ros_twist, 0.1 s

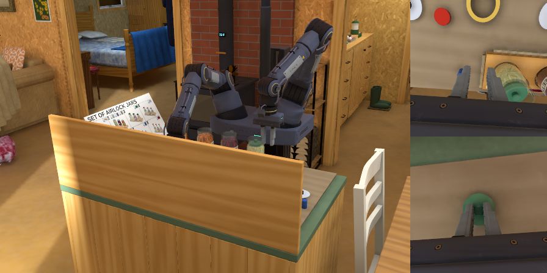R 721 -64 37, 35 0 -94, 0 -100 0, 14. L 433 224 160, 0 0 -100, 1 -100 0, 25. Base. Camera 1903 857 783, -79 -50 -35, -52 85 -3

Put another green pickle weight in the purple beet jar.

right_twist: {linear: {x: 0.001, y: 0.001, z: 0.015}, angular: {x: 0.00, y: 0.00, z: 0.00}}
right_gripper: {position: 0.000}
left_twist: {linear: {x: 0.000, y: 0.000, z: 0.000}, angular: {x: 0.00, y: 0.00, z: 0.00}}
left_gripper: {position: 0.025}
cmd_vel: {linear: {x: 0.000, y: 0.000}, angular: {z: 0.00}}
